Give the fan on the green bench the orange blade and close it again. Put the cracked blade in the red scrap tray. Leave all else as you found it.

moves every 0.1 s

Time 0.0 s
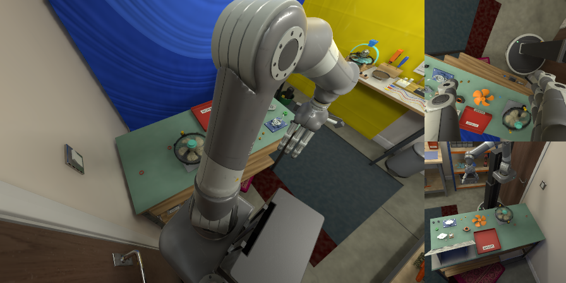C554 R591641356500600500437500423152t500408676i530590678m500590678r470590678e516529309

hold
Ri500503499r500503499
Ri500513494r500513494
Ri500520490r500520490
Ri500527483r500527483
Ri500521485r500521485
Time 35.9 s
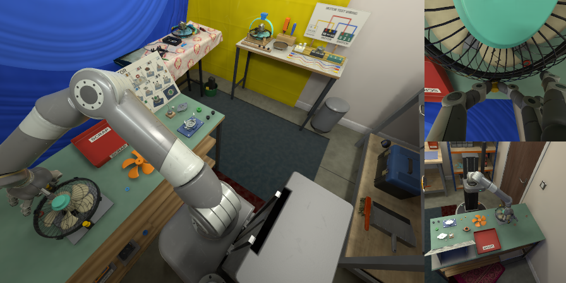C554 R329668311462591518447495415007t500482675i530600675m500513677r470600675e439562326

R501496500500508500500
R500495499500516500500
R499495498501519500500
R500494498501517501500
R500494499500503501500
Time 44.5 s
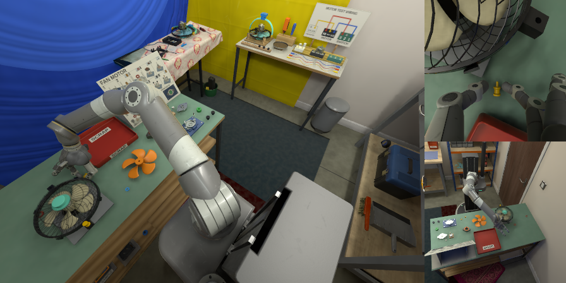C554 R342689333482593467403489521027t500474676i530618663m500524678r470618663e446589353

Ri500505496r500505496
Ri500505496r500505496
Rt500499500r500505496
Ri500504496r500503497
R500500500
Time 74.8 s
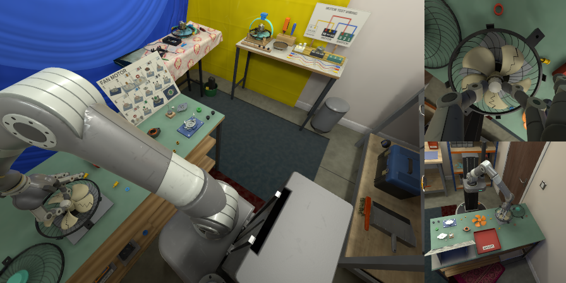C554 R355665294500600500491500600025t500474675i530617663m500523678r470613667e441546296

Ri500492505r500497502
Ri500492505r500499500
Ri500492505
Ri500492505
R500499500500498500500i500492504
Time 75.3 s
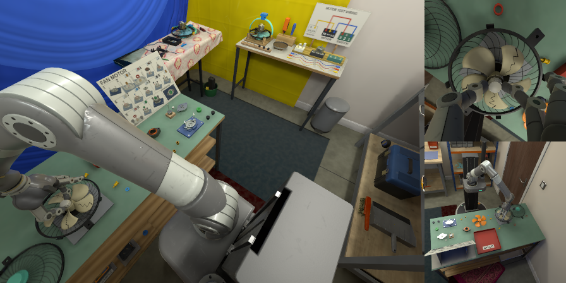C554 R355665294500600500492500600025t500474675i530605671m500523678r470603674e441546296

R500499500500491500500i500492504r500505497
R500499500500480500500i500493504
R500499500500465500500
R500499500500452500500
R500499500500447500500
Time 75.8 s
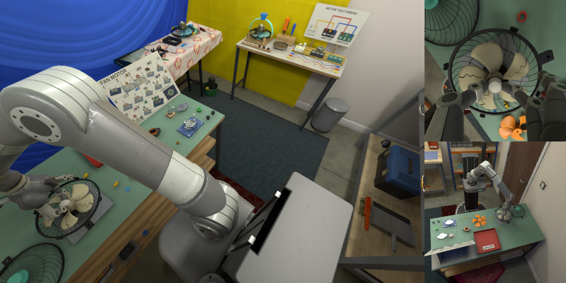C554 R355665294500600500445500583025t500474675i530596676m500522678r470607671e441546299

R500499500500446500500e501505517
R500499500500446500500
R500499500500447500500
R500500500500448500500
R500499500500449500500
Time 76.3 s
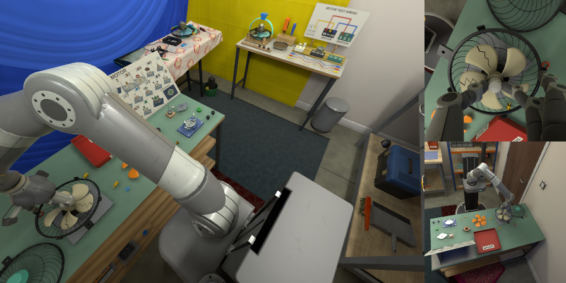C554 R355664294500600500400500496025t500474675i530596676m500522678r470608671e441549307

R500499500500449500500
R500500500500449500500
R500499501500449500500
R500499501500450500500e500507515
R500499501500450500500
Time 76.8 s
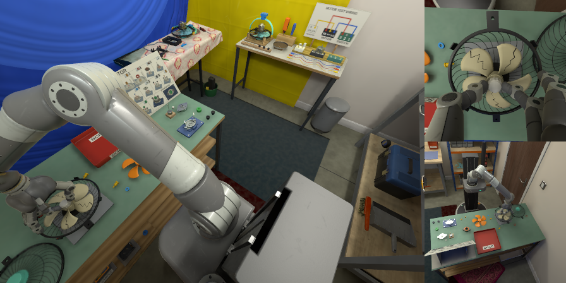C554 R355664294500600500447500415025t500474675i530596676m500522678r470608671e442552314

R500499501500449500500
R500499501500449500500
R500499501500450500500
R500499501500450500500
R500499501500449500500
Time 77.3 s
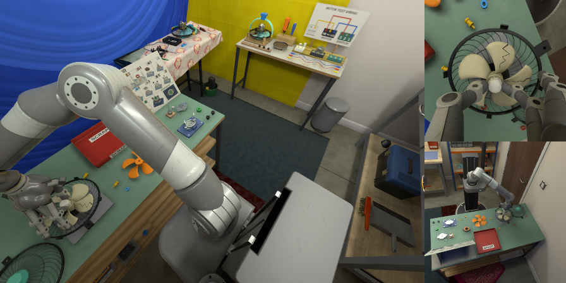C554 R355664294500600500540500408025t500475675i530596676m500522678r470608671e442555320

R500500501500455500500t500512496m500480493e499508511
R500499501500467500500t500501500m500498500
R500499500500480500500t500499500m500501500
R500500500500491500500t500497500m500502500
Rt500496500m500502499
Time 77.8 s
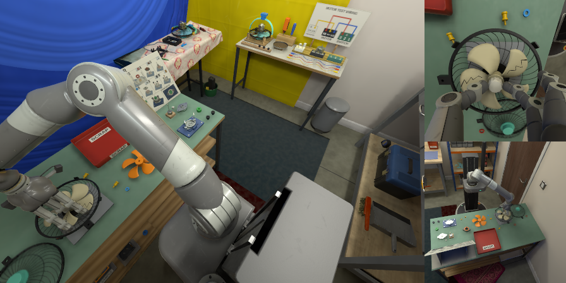C554 R355664294500600500582500443030t500473675i530596676m500526679r470608671e442557324

Rm500502499
Rt500499500
R500500500500505500500
R500500500500513500500t500499500i500511494m500502500r500506496
R500500500500524500500i500518489r500511491e500493489
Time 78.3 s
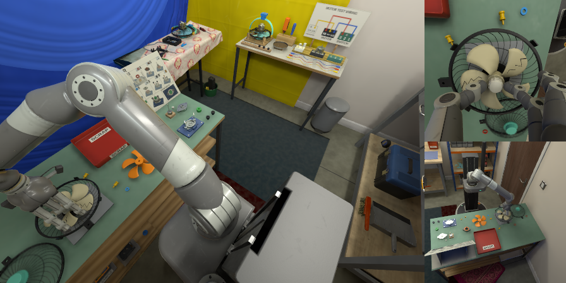C554 R355664294500600500576500435034t500470675i530598675m500528678r470609670e442557323

R501500500500538500500i500519488
R500499499501548500500t500499500i500517488r500506495
R500500500500550500500i500512491r500506495
R500500500500550500500r500513489
R501500501500551500500i500504497
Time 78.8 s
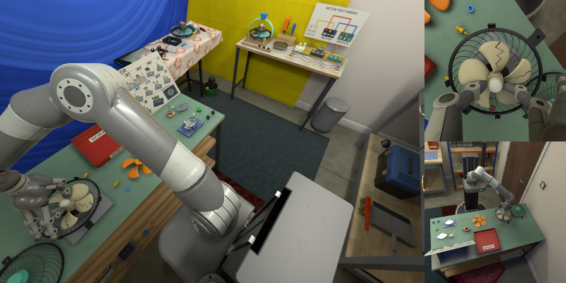C554 R355664294500600500501500400037t500469675i530622659m500529678r470615665e442553316

R500499500500551500500i500503498
R500499500500550500500r500505496
R500500500500550500500r500504496
R501500500500551500500r500502498
R501500500500552500500
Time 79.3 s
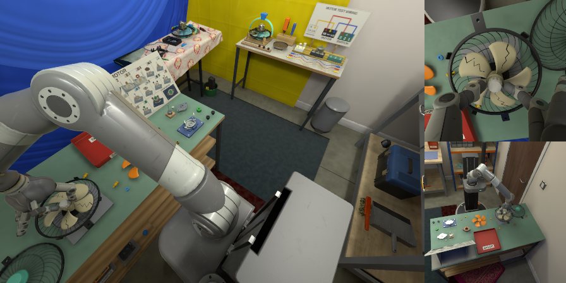C554 R355664294500600500417500444037t500469675i530625657m500529678r470624657e441549308

R500500500500553500500
R500499500500553500500
R501499500500552500500
R501500500500552500500
R500500500500553500500
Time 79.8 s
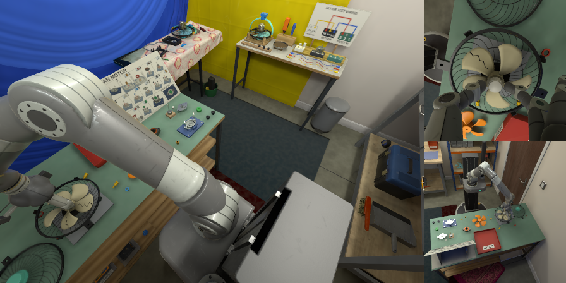C554 R355664294501600500408501540037t500469675i530625657m500529678r470625657e441547300

R500500500500553500500
R500500500501552500500
R500500500501553500500e499497489
R500500500500553501500
R501500500500553501500
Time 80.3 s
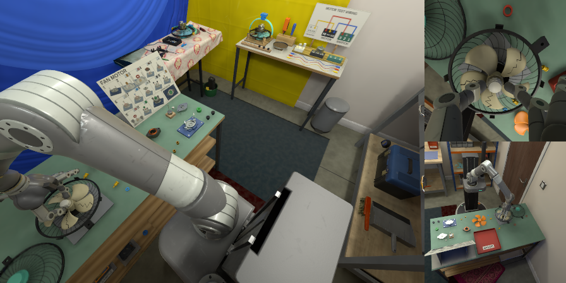C554 R355665294500600500486500599037t500469675i530625657m500529678r470625657e441546293

R500499500500553500500
R499499499500552500500
R500500500500552500500
R501500500500553500500
R500500500500553500500
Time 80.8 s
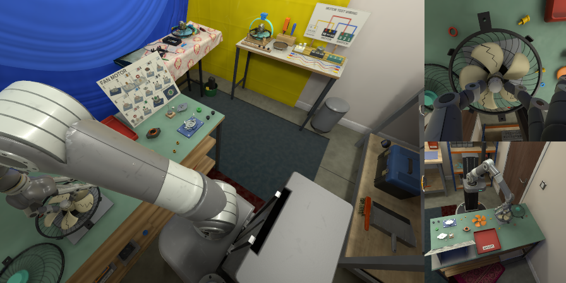C554 R355664294500600500577500564037t500469675i530625657m500529678r470625657e440545285

R500500500500552500500
R500500500501552500500
R500500500501550499500t500503500m500497500
R500500500500539500500t500504500m500496500
R500500501500524500500e499502489
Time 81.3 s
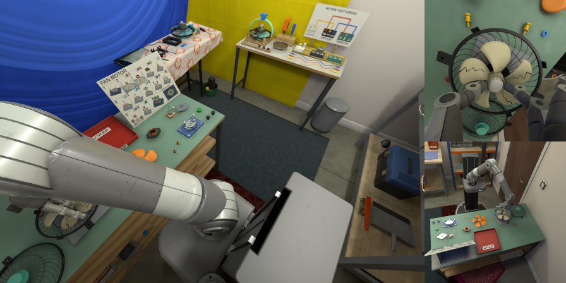C554 R355664294500600500597500477033t500471675i530625657m500527678r470625657e439546277

R501500501500504500500t500504500m500496500
R500500499500484500500t500504500m500496500
R500500500500466500500m500501500
R500499501500453500500t500502499i500499501m500495498r500499501
R500499500500447500500t500506498i500496504m500488496r500493506
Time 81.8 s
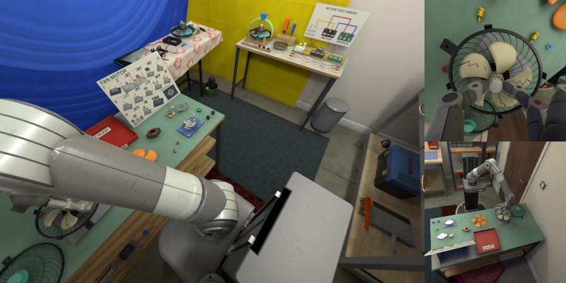C554 R355664294500600500599500515028t500474676i530625657m500525678r470624657e439546279

R500500500500447500500t500510497i500491507m500482494
R500499500500447500500i500491507r500492506
R500499500499447500500t500511497i500492506r500492506
R500499500499447500500i500492506m500483495r500492506
R500499500500448500500i500492505r500492505
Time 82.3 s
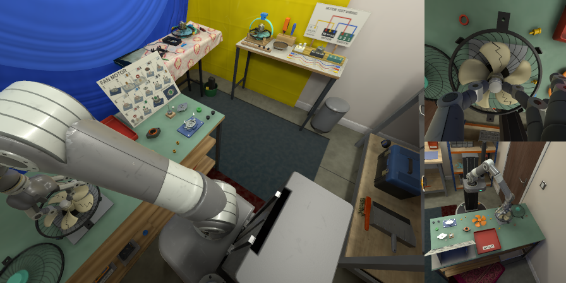C554 R355664294500600500539500592025t500475675i530613666m500524677r470613666e440545287

R501500500500448500500i500492505m500483494r500492505
R501500500500447500500i500492505r500492505
R500500501500447500500i500492505r500492505
R500500501500447500500i500493504r500492504
R500500501499447500500
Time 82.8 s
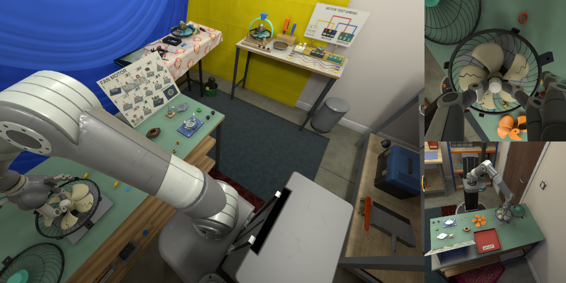C554 R355664294500600500442500582025t500475676i530601674m500523678r470600674e441546294

R500500501499447500500
R500499501500447500500i500498500r500496501
R500500501500448500500e501504516
R500500501500447500500t500511496i500498501
R500499501500447500500i500497501
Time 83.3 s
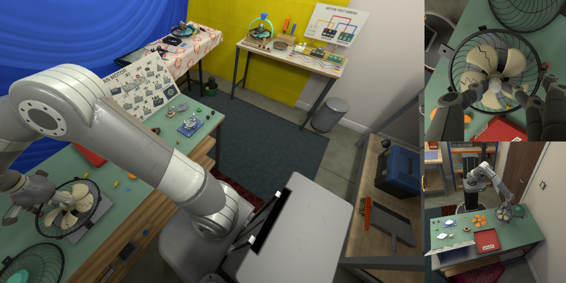C554 R355664294500600500400500494025t500475676i530597675m500523678r470594676e441547302

R500500501500447500500
R500500501500447500500
R500500501500447500500
R500500501500448500500
R499499501500449500500
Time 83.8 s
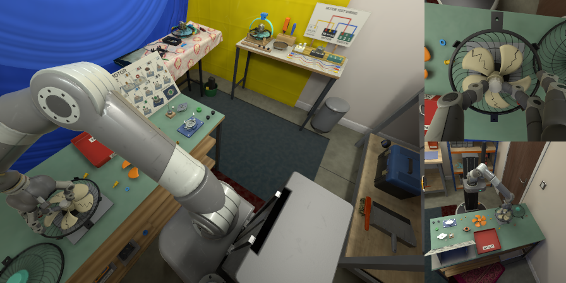C554 R355664294500600500453500412025t500475675i530594676m500523678r470594676e442549309

R499500501500449500500
R499500500500449500500e500507515
R499499500500450500500
R499500500500450500500
R500500500500450500500t500509497m500485495
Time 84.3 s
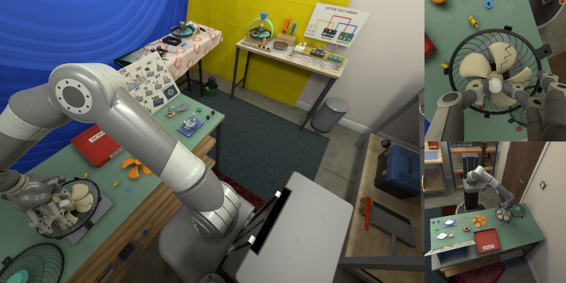C554 R355664294500600500546500411025t500475675i530594676m500523678r470594676e442553317

R500499500500459500500t500504499m500493498
R500500500500471500500t500499500m500501500
R500500500500483500500t500498500m500501500
Rt500497500m500502500
Rt500496500m500503500
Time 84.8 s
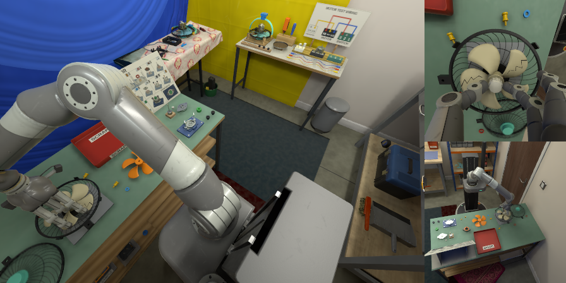C554 R355664294500600500582500443030t500473676i530594676m500526678r470594676e442554319

Ri500504498r500504498
Ri500507497r500507497
R500500500500507500500t500498500i500518490m500501500r500515492
R500500500500516500500i500520488m500501500r500516491
R500500500500529500500i500519487r500516490
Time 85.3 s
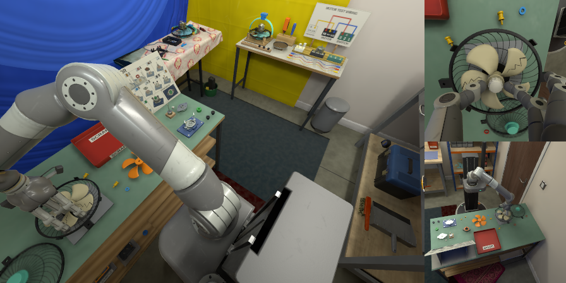C554 R355664294500600500575500433036t500469676i530610668m500529678r470608669e442554319

R500499500500542500500i500513491r500512492
R500499500500549500500i500508494r500510492e500495491
R500500500500550500500i500504497r500508494
R501500501500550500500i500501499
R501500500500550500500i500502498r500503498
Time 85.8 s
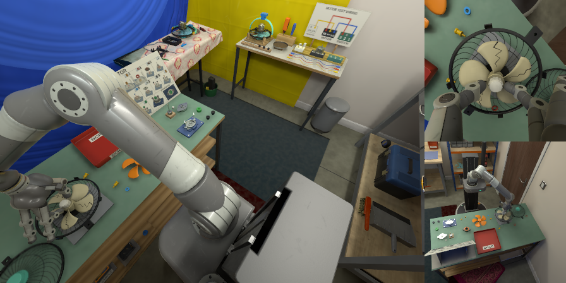C554 R355664294500600500495500400037t500469676i530623658m500529678r470624657e442551313

R500500500500551500500
R500500500500552500500
R501499500500552500500
R501499500500553500500
R500500500500553500500i500503497
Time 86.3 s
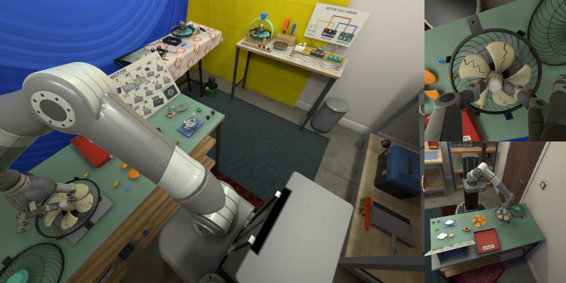C554 R355664294500600500413500450037t500469676i530623659m500529678r470624658e442548305

R500500500500553500500
R500500500500552500500e499497489
R500499500500552500500
R500500500500553500500
R500500499500553500500
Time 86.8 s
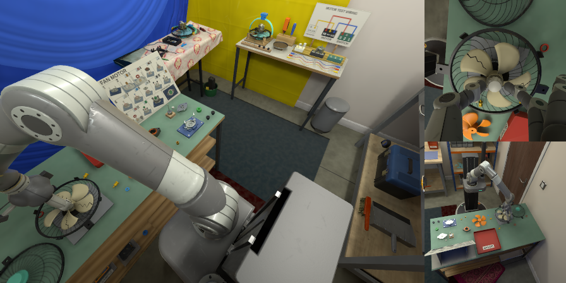C554 R355664294500600500412500548037t500469676i530622659m500529678r470624658e441546298

R501500499500552500500
R501500500500552500500
R500500501500553500500
R500500500501553500500
R500499500501553500500
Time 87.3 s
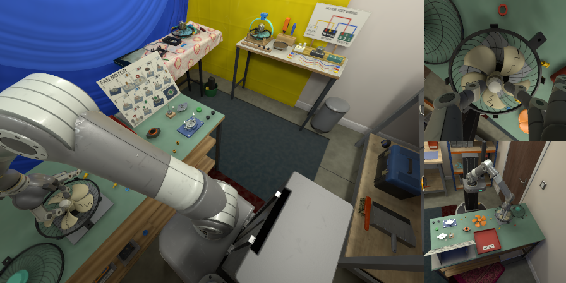C554 R355664294500600500495500600037t500469676i530622659m500529678r470624658e440545290

R500499500500553500500
R500500500500552500500e499500490
R500501500500552500500
R500500500500553500500
R500500500501553500500
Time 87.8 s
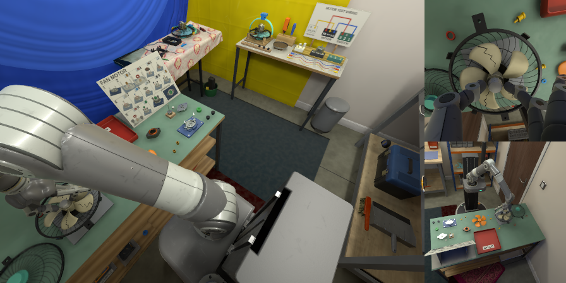C554 R355664294500600499582500557037t500469676i530622659m500529678r470624658e440545283

R500500500501552500500
R500500500500552500500
R500500501500547500500t500505500i500502498m500495500
R500500501500534500500
R501500500500516500500t500505500m500495500e499502489
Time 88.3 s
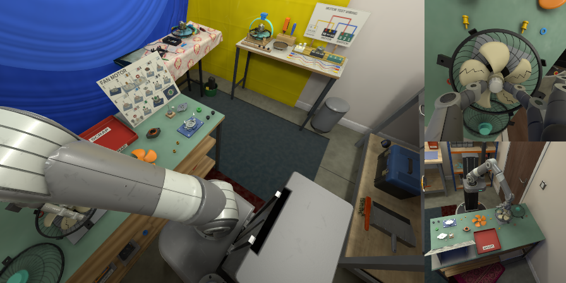C554 R355664294500600500596500472031t500472676i530622660m500526678r470624658e439546275

R501500500500496500500t500505500m500499500
R500500499501476500500t500501500m500498499
R500500500500459500500t500504499i500502498m500492498r500499500
R500499501500450500500t500508497i500498501m500485495r500496504
R500499501500447500500t500511496i500494505m500482494r500492506
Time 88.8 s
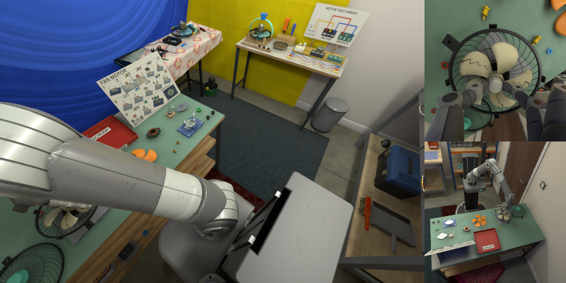C554 R355664294500600500597500523026t500474676i530619662m500523678r470620661e439546277

R500499500500447500500i500493505m500484494r500492506
R500499500500447500500t500511496i500494504m500483494r500492506
R500499500500447500500i500496503r500492505
R500499500499447500500i500499500r500492505
R500499501499447500500r500492505
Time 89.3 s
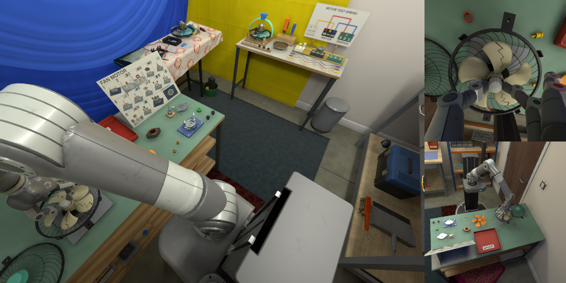C554 R355664294500600500531500595025t500475675i530608671m500523678r470608670e440545285

R500499501500447500500i500501499r500492505
R500499500500448500500i500494503r500493504
R500499500499448500500
R500499500499447500500
R500499500500447500500i500494503r500498501
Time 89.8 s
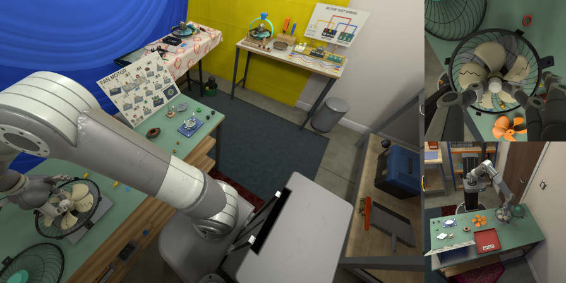C554 R355664294500600500436500577025t500475675i530602673m500523678r470599675e441545293

R500499500500447500500
R500499500500447500500i500495502
R500499500500447500500
R500499500500447500500i500497501r500499500
R500499500500447499500
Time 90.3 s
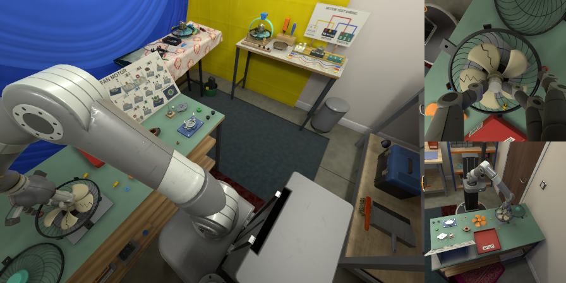C554 R355664294500600500401500486025t500475675i530596676m500523678r470598675e442546300

R500499500500447499500e500505518
R500499500500447500500r500497501
R500499501499447500500
R500499501500447499500
R500499500500448500500
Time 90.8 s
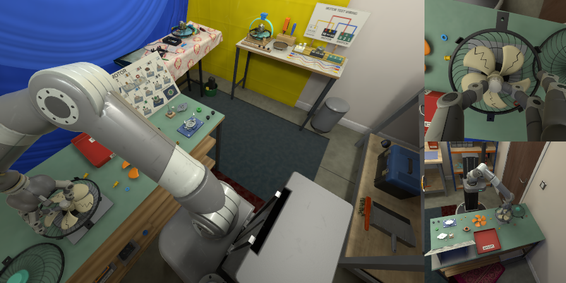C554 R355664294500600500460500408025t500475675i530595676m500523678r470595676e442549309

R500499500500448500500
R500499500500449500500
R500499501500450500500
R500499501500449500500
R500499500500453500500t500508498m500489497
